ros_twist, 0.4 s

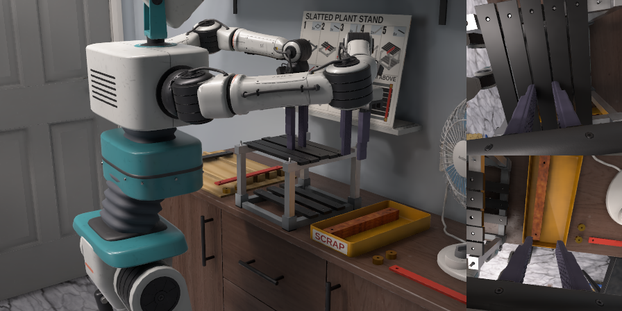R 466 -258 232, 0 1 -100, 7 -100 -1, 42. L 473 -16 199, 0 0 -100, 100 6 0, 29. Base. Camera -528 -1361 642, 49 83 -27, 86 -51 -2

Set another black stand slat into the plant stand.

right_twist: {linear: {x: 0.000, y: 0.000, z: 0.000}, angular: {x: 0.00, y: 0.00, z: 0.00}}
right_gripper: {position: 0.042}
left_twist: {linear: {x: 0.000, y: 0.000, z: 0.004}, angular: {x: 0.00, y: 0.00, z: 0.00}}
left_gripper: {position: 0.044}
cmd_vel: {linear: {x: 0.000, y: 0.000}, angular: {z: 0.000}}
